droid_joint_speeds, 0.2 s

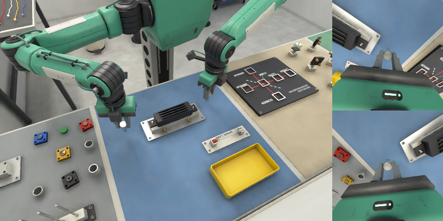R joints 89 88 -82 118 94 -96 -117, 435 -482 67, 0 1 -100, 54 84 1, 25. L joints 115 -4 -111 89 -63 70 98, 491 -146 66, 0 1 -100, -25 97 1, 25. Torso joints 523. Base. Camera 823 -555 606, -52 33 -79, 55 83 -1

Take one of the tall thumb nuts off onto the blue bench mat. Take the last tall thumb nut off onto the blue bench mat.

[-0.16, 0.03, -0.09, 0.00, -0.09, 0.22, 0.47, 0.81, -0.15, -0.01, -0.04, 0.03, -0.16, -0.06, -0.45, 0.81, 0.001, 0.000, 0.000, 0.00]
